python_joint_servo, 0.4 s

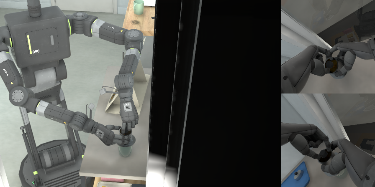R joints 53 -5 -62 45 64 -9 56, 621 203 131, 6 94 -34, 100 -7 0, 53, tips 15 13 124, 24 80 126, 7 82 125, -10 43 56, -22 42 51. L joints 87 38 -96 77 70 -50 33, 622 203 160, -2 1 -100, -97 24 2, 8, tips 1 -31 124, 29 -63 125, 7 -45 70, -10 -42 62, -22 -40 56. Torso joints 381. Base. Camera 1769 -350 1311, -70 38 -60, 46 89 3
right.servo_j([0.930, -0.089, -1.081, 0.791, 1.125, -0.164, 0.972])
right.gripper.move(0.053)
right.move_thumb(0.015, 0.013, 0.124)
right.move_index(0.024, 0.080, 0.126)
right.move_middle(0.007, 0.082, 0.125)
right.move_ring(-0.010, 0.043, 0.056)
right.move_little(-0.022, 0.042, 0.051)
left.servo_j([1.510, 0.669, -1.671, 1.341, 1.221, -0.873, 0.578])
left.gripper.move(0.008)
left.move_thumb(0.001, -0.031, 0.124)
left.move_index(0.029, -0.063, 0.125)
left.move_middle(0.007, -0.045, 0.070)
left.move_ring(-0.010, -0.042, 0.062)
left.move_little(-0.022, -0.040, 0.056)
torso.move(0.381)
base.move(0.000, 0.000, 0.000)

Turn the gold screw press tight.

right.gripper.move(0.038)
right.move_thumb(0.018, 0.046, 0.117)
right.move_index(0.023, 0.063, 0.122)
right.move_middle(0.006, 0.065, 0.121)
right.move_ring(-0.010, 0.042, 0.056)
right.move_little(-0.021, 0.042, 0.051)
left.gripper.move(0.007)
left.move_thumb(0.016, -0.034, 0.122)
left.move_index(0.016, -0.059, 0.123)
left.move_little(-0.021, -0.040, 0.056)
